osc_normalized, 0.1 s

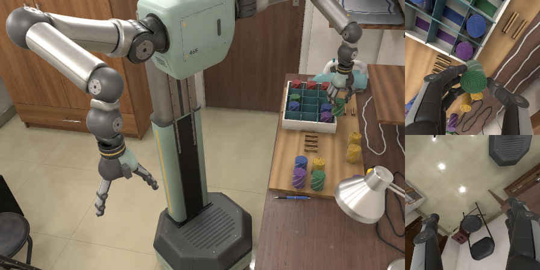R 420 -523 1187, 0 0 -100, 0 100 0, 126, tips 0 -75 145, 23 74 147, 0 74 147, -23 74 147. L 366 544 945, 1 0 -100, 51 86 0, 44, tips 0 33 145, 23 -19 147, 0 -29 147, -23 -18 147. Base. Camera 1081 -758 1880, -63 47 -61, 64 76 -7

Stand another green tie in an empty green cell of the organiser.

[0.000, 0.000, 0.000, 0.000, 0.000, 0.000, -1.00, 0.000, 0.000, 0.000, 0.000, 0.000, 0.000, 0.000, 0.000, 0.000, 0.000, 0.000, 0.000, -0.116, 0.097, 0.000, -0.003, -0.003, -0.011, 0.53, 0.000, 0.000, 0.000, 0.000, 0.000, 0.000, 0.000, 0.000, 0.000, 0.000, 0.000, 0.000, 0.000, 0.000, 0.000]
